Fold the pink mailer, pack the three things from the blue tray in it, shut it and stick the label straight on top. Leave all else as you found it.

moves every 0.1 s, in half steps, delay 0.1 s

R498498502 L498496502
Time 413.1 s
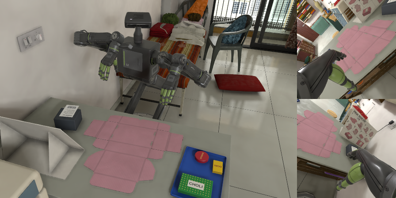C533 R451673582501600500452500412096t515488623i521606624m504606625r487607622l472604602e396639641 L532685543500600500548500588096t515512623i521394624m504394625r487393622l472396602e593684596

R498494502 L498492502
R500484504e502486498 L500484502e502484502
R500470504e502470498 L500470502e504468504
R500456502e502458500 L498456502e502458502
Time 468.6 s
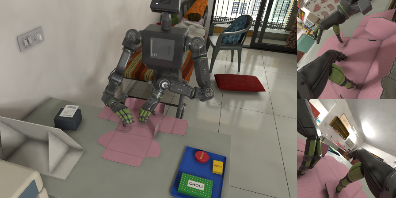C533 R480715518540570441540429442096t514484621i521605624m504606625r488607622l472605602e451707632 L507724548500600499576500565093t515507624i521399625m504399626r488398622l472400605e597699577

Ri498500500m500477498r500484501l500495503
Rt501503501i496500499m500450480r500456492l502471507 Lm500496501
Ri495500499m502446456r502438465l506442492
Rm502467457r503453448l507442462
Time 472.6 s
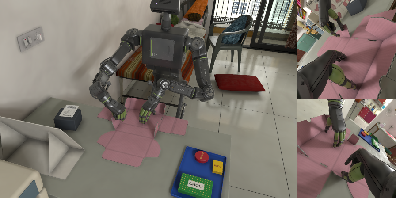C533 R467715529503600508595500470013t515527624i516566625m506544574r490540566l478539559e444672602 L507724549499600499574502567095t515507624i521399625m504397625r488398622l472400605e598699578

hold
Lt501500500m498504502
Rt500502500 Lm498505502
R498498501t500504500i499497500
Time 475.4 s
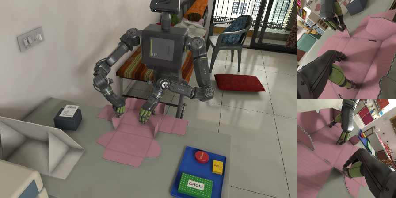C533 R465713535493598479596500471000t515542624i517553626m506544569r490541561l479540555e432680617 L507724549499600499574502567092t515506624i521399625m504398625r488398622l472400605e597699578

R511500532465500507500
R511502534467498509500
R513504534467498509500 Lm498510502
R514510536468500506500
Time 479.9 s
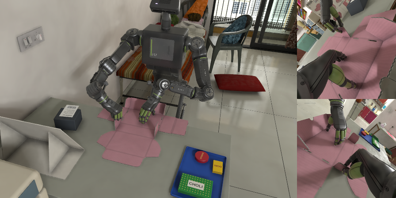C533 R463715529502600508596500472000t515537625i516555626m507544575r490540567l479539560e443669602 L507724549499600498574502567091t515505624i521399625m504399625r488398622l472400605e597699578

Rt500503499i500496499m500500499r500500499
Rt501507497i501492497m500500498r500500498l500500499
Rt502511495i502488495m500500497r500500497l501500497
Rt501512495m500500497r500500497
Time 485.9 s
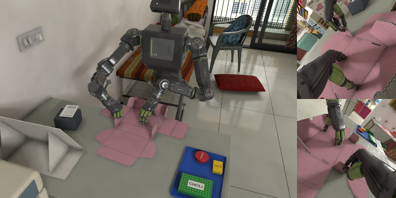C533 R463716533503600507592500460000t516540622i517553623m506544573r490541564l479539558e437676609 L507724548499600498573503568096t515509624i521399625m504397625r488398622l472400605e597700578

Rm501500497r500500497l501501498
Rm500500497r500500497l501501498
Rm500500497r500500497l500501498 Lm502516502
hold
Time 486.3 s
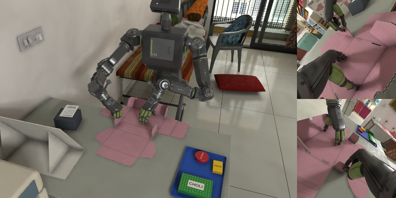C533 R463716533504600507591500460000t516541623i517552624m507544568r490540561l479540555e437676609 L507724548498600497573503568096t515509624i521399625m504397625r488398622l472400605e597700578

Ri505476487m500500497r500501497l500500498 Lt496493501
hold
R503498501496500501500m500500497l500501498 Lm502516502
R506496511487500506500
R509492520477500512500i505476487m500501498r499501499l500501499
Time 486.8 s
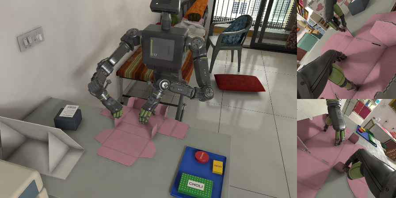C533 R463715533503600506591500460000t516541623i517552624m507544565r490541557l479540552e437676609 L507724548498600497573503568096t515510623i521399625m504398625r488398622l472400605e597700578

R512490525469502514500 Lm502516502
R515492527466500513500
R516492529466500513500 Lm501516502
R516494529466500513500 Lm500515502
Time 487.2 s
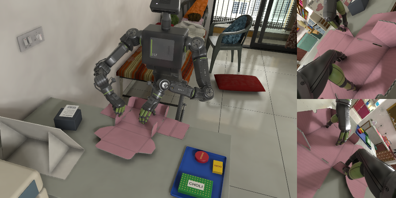C533 R465714537493599485591500459000t515540623i517552624m507545563r490542556l478541551e430683621 L507724548499600497573503568096t513510623i521399625m505399625r488398622l472400605e597700578

R516496529466500513500 Lt500493501
R516498529466498513500 Lt501493502m499512503
R516500529466498513500 Lt503494502
R515502527472498511500 Lt504494502m498509503
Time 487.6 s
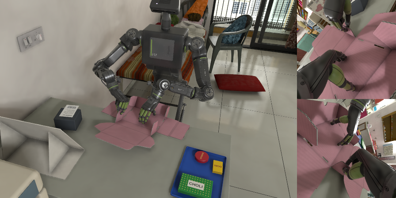C533 R467713542483590460591499459000t515541623i517552624m507545563r490542556l478541551e425689634 L506724548498600497574503568093t511509623i521399625m506403625r488398622l472400605e597700578

R509502516485500505500 Lt504494502m498508503
R506502504496500501500 Lt505495502m498507503
R504502501 Lt506495501
Lm498506502
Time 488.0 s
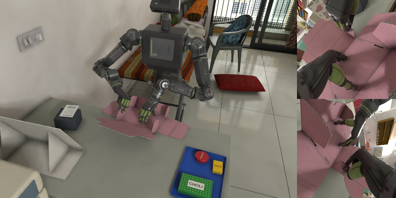C533 R468713544479583448592498460000t515541623i517552624m507545563r490542556l478541551e424691641 L506724548498600497574503567092t511508624i521399625m505403625r488398622l472400605e598700578

Lt507496501m497505502
Rt504523490r500501499 L511536503508498493500m497504502
Rt504522490i505477488 L512536505507498496500t507496501
Rt503521491i504478489 L512538505503496497500t508496501m497502502
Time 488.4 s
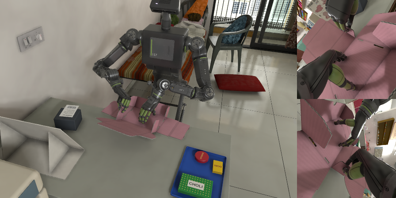C533 R468713545479583448592498460000t515541623i517552624m507545563r490542556l478541551e424691641 L506724548498600497574503567092t512508623i521399625m505403625r488398622l472400605e598700578

Ri504479489 L512540504501496497500m497502502
R504504505495502504500t503521491 Lt509496502m496501502
R509504514484506509500i504479489 L512540504504496499500m496500502
R512504523482508508500 Lt510496501m496499501
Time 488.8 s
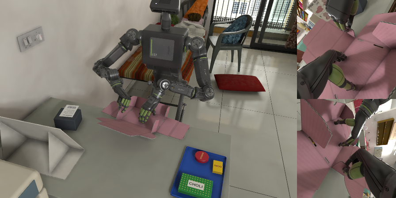C533 R468713545476580445591499459000t515540623i517552624m507545563r490543556l478542551e424693643 L506724549498600497575504566092t512508623i521399625m505403626r488398622l472400605e598700579

R512504525484506507500 Lt511496501m496498501
R511506522487502504500 Lm496497501
R513508521490500503500 Lm496497501
R512508517t504520491i504480490 Lt512497501m496496501
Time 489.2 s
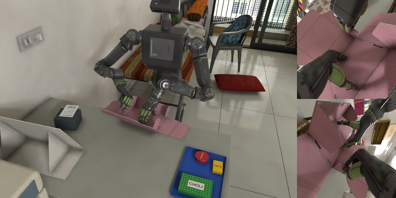C533 R470713549471572437590497456000t515540623i517552624m507545563r490543556l478542551e425695649 L507724549497600497575504566092t512508624i521399625m504402626r488398622l472400605e598700579

R507504508498500501500
Lt513497501m496495500
hold
Lt513497501
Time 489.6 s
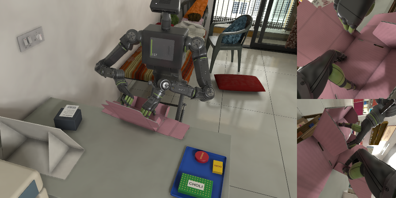C533 R471713551471570435590497456000t515540623i517552624m507545563r490543556l478542551e425697652 L507724549498600497575504566093t513507624i521399625m503400625r488398622l472400605e598700579

R505506509
R511514522 Lm497497501
R516524529503500497500 L508538504503494497500t513497501m498497501
R515530527504498494500 Lt514497501m498496501
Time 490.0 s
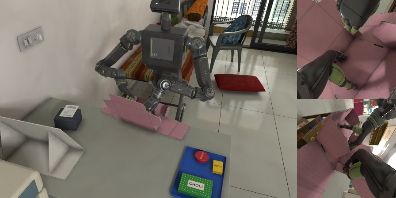C533 R472715554471570435590497456000t515540623i517552624m507545563r490543556l478542551e425697654 L507724548498600497575504566093t514507624i521399625m503399625r488398622l472400605e598700579

R511526520
R506516511 L508538504504496499500
R503508503
hold
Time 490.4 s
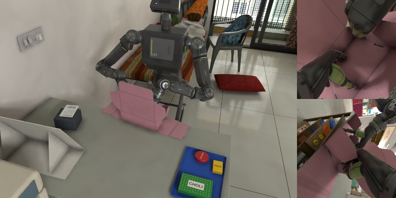C533 R474718557473571435590495457000t515540623i517552624m507545563r490543556l478542551e425698658 L507724548499600498575502566094t517508624i521399625m504399625r488398622l472400605e598699578

R503506501 L508536504
R505506503504500499500 L508532504t508496501m498496502
R506506504506500498500 L508522504t507496501
R504506499506496498500 L507518502502492499500t505496501
R499506490504490499500 L502516499504486499500t503497500
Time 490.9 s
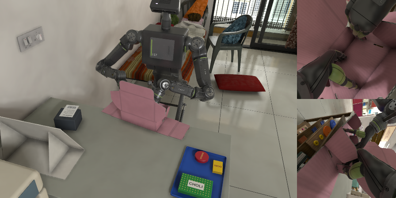C533 R474719557473572436590495457000t515540623i517552624m507545563r490543556l478542551e425698658 L507724549499600498574502567094t521508624i521399625m503398626r488398622l472400605e598700578

R493508484502488499500 L499516496503484497500t502497500e488504502
R486510477502486499500 L496516495503482497500t500497500m498499500
R485512473504484501500 L496514495503482497500t499498501m499500500
R485512473504486501500 L496512495503482497500t498498501m499501500
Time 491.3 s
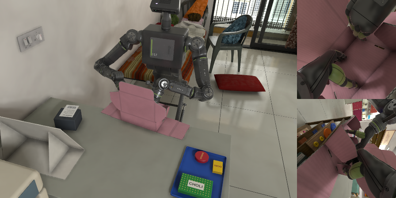C533 R474719555479572434593495465000t515541623i517553624m507545563r490543556l478542551e422694656 L507724549499600498568502574094t521506624i521399625m503396626r488398622l472400605e596700579

R487512479502490499500 L497512497504486499500m500503500
Lt499499500m500504500
Lt499499500m501505501
R496510495503500501500 Lt498499500m501506501
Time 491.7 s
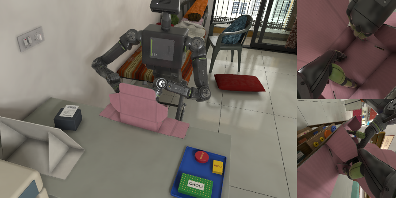C533 R472719551485572433596494472000t515541623i517553624m507545563r490543556l478542551e420691653 L505724548500600499561501579093t518505625i521399625m502394625r488398622l472400605e592701579

Rt504518492i504479489 Lm501507501
Lt498499500m502508501
Rt505520491i505477488 L504494501t497499499i500499500
R497510497503502501500 L504466501499502498500m502508501
R499510498 L506440500496512499500t499497501i500503500m500501500r500502500l500501500
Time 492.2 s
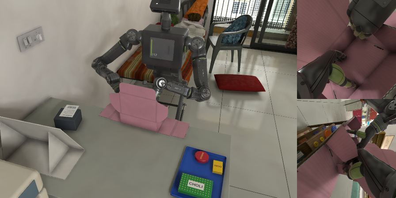C533 R472719551485572433596495472000t515541623i517552624m507545563r490543556l478542551e420691653 L506723548501600500561500579089t516503624i521398625m504400626r488398622l472400605e592701579

R500508500503502501500 L513432502492528501500t500502500i500503500m500500499
R500508500502504499500 L520436504487540500500t500497501i500501501r500505500l500502501
R503508501 L523442505485544501500t500488500i500503501m500503500
R503508501503502501500 L525448506485544501500t500497500i500504500m500506501r500504500l499501501
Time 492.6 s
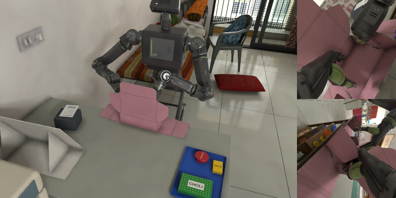C533 R472720551484572433595494471000t515541623i517552624m507545563r490543556l478542551e420692653 L509708548499600490580506560083t515499625i521400626m504402625r488403622l473404607e598694573

R501506502503502501500 L528456508483542499500t500500499r500504500
R501506502502504499500 L531466511480542498500t500500499i500505498m500505500r500504500l500504502
L537480517478542497500i500502499m500504500r500504500l500502501
R501506504 L543492522476540497500t500496500i500503500m500505500r500504500l501503501
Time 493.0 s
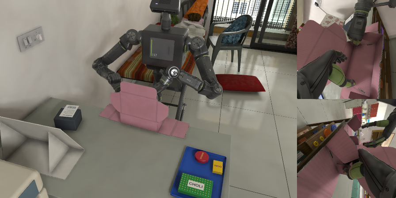C533 R472720551483572433595494469000t515541623i517552624m507545563r490543556l478542551e421692653 L515701549496597478594511533074t515497624i521408626m504408626r488407622l472407608e606689571

R501506504503502501500 L545502523475538495500t500496500i500505500m500505500r499504500l500505501
R501504502503504501500 L545506523475536495500t500495500i500510500m500505500r499504500l500504501
R503504501 L545506523473536496500t500495500i500504500m500505500r500504500l500506500
R501506504502502499500 L548506524473538496500t500496500i500504500m500505500r500510500l500506500
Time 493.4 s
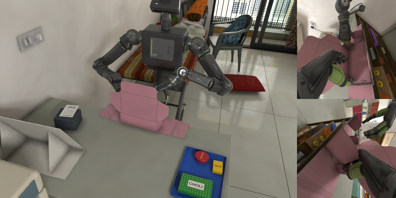C533 R473720552481572434594495467000t515541623i517552624m507545563r490543556l478542551e421693653 L526701554489590459599512499061t515491624i521416626m504415626r487412622l472413609e626683577

R501506504502502499500 L548506524473538496500t500496500i500504500m500505500r500505500l500505500
R501506504502504499500 L547504522473538496500t500491500i500511500m500505500r500510500l500505500
L547506522473538496500t500496500i500505500m500505500r500505500l500505500
L537504517480528496500t500496500i500505500m500506500r500505500l500505500
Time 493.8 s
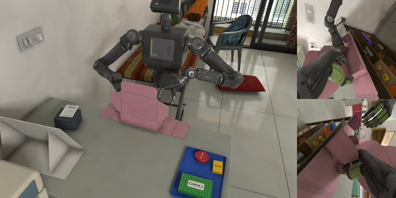C533 R473720552481572434594494466000t515541623i517552624m507545563r490543556l478542551e422694654 L535702558479582447596507472048t515485624i521423626m504420626r487422622l472420609e639676584

L518500509491514499500t500497500r500503500
Lt500494499i500505499m500501499
Lt500498500i500501500m499501500
Lt500493499i500504499m500503499
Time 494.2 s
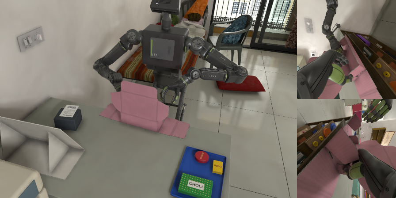C533 R473720552480572434594494466000t515541623i517552624m507545563r490543556l478542551e422694654 L538702560474579444593504462039t515480624i521427625m504425625r487426622l472423609e645670588

Lt500501500i500499500m500501500
L500500500
L498500501
L498500501
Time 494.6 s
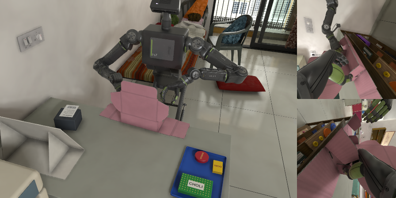C533 R473720552480572434594494466000t515541623i517552624m507545563r490543556l478542551e422694654 L538702559474579444593504463038t515480624i521427625m504426625r487426622l472423609e645670588

hold
hold
L496510495t500497500i500503500m500503500r500503500l500503500
Rt505519492i505478488 L494522487497500499500t500496500i500502500m500501500r500505500l500505500
L495526485i500504500m500504500r500505500
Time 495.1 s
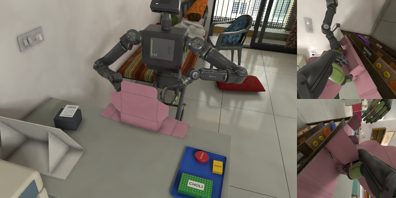C533 R473720552480572434594494466000t515541623i517552624m507545563r490543556l478542551e422694654 L537703559474579444593504463038t515480624i521427625m504427625r487426622l472424609e645670588

Rt505518492i504479489 L495526485t500497500i500504500m500505500r500506500l500505500
L493526485t500497500i500504500l500505500
Rt505518493i504480490 L493522485t500491500i500509500m500505500r500506500l500505500
L497514490t500491500i500504500m500505500r500506500l500505500
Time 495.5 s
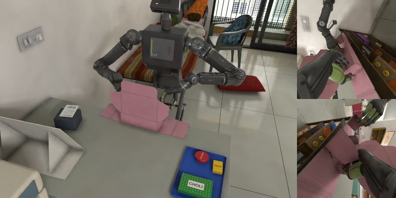C533 R473720552480572434594494466000t516540623i517552624m507545563r490543556l478542551e422694654 L536709555475579444593503463029t515476624i521432625m504432625r487434622l472431609e643674587

L499506496t500497500i500504500m500505500l500505500
Lt500498500i500503500m500505500
Lt500497499m500500499
R498504501 Lt501490497i500506498m500501499r500503500l500503500
